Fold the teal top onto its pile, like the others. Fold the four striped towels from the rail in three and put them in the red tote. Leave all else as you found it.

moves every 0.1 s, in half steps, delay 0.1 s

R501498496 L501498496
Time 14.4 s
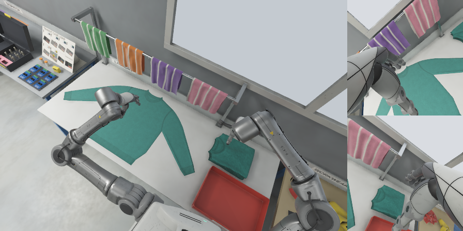C557 R594694353500600500560500580104t509490633i525612635m507613635r489613631e631654261 L466718394500600500440500420104t509510633i525388635m507387635r489387631e398724332

E510498
E535493
E568487
E594482
E604480
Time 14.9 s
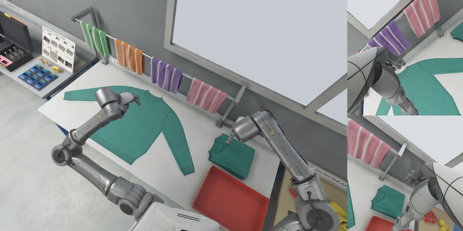C557 R594694353500600500560500580104t509490633i525612635m507613635r489613631e631654261 L466719394500600500440500420104t509510633i525388635m507387635r489387631e398724332

E591482
E561488
hold
hold
hold
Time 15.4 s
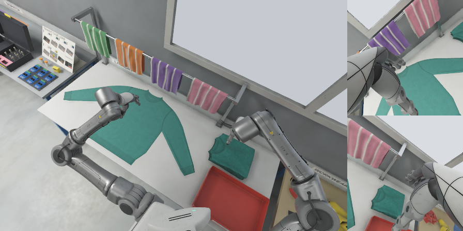C557 R594694353500600500560500580104t509490633i525612635m507613635r489613631e630654261 L466719394500600500440500420104t509510633i525388635m507387635r489387631e398724332

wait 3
E499501
E484514
E456539
E423567
E401586
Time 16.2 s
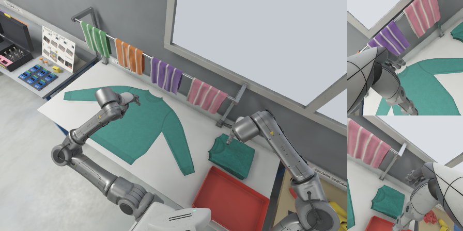C557 R594694353500600500560500580104t509490633i525612635m507613635r489613631e630654261 L466718394500600500440500420104t509510633i525388635m507387635r489387631e398724332

E398588
E417572
E449545
hold
hold
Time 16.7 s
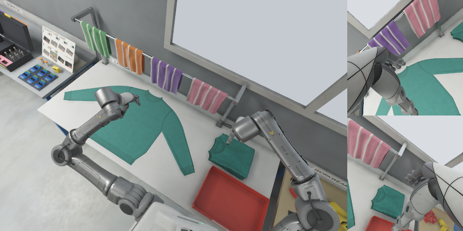C557 R594694353500600500560500580104t509490633i525612635m507613635r489613631e630654261 L466718394500600500440500420104t509510633i525388635m507387635r489387631e398724332

hold
hold
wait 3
L499502498500498500500
L497512503498496501500
L493528511496494501500e501516504
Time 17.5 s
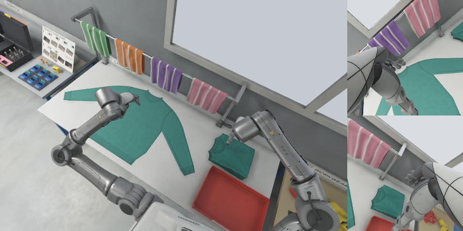C557 R594694353500600500560500580104t509490633i525612635m507613635r489613631e630654261 L466719394500600500441500420104t509510633i525388635m507387635r489387631e398724332

L489542517494490502500e502526506
L488558521493488505500e503532508
Re498500505 L490572525493486505500e505540507
L492586526491484505500e508548510
L496598525490482508500e510554511
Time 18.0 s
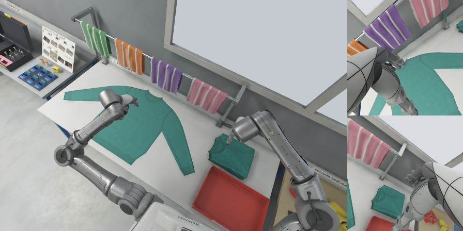C557 R594694353500600500560500580104t509490633i525612635m507613635r489613631e630654261 L463732400498600494448493415104t509510633i525388635m507387635r489387631e399731333

L502610523488484508500e516560516
L514622521489486510500e521566518
L527628518491488510500e526568521
L553618518494490508500e536566530
L583596520503492501500e548564540
